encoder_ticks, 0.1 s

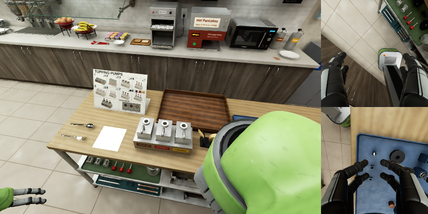R joints 95 16 32 60 129 136 70, 42 -693 95, 0 0 -100, 82 -58 0, 27, tips 19 -22 147, 18 21 146, -18 22 147, -18 -22 146. L joints 17 -18 81 52 66 -156 139, 469 317 189, 0 0 -100, 0 -100 0, 126, tips 18 74 147, 18 -74 147, -18 -74 147, -18 74 147. Torso joints 838. Base. Head -35 45. Camera 98 -49 808, 58 -41 -71, -57 -82 0
3125,2225,2406,2726,3521,3590,2845,27,19,-22,147,18,21,146,-18,22,147,-18,-22,146,2243,1848,2969,2643,2804,279,3632,126,18,74,147,18,-74,147,-18,-74,147,-18,74,147,838,0,0,2048,1650,2559

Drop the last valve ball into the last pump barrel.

3123,2222,2399,2737,3521,3591,2845,27,19,-21,146,18,21,146,-18,22,147,-18,-22,146,2243,1845,2999,2622,2818,262,3647,126,18,74,147,18,-74,147,-18,-74,147,-18,74,147,829,0,0,2048,1650,2559
